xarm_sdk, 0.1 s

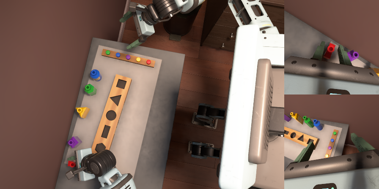R 595 -295 207, 64 30 -70, 42 -91 0, 110. L 712 261 123, 67 26 -69, 35 -94 0, 39. Base. Camera 453 90 1076, 4 -17 -98, -98 -19 -1
right.set_servo_cartesian([594.9, -294.8, 207.1, 179.7, -45.2, 25.3])
right.set_gripper_position(850)
left.set_servo_cartesian([711.9, 261.3, 123.4, -179.8, -46.2, 20.5])
left.set_gripper_position(304)
base.move(0.0, 0.0, 0.0)

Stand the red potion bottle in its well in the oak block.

right.set_servo_cartesian([595.0, -294.8, 207.0, 179.7, -45.2, 25.3])
left.set_servo_cartesian([711.7, 261.1, 112.6, -179.8, -46.2, 20.5])
left.set_gripper_position(258)
base.move(-0.2, -0.1, 0.0)
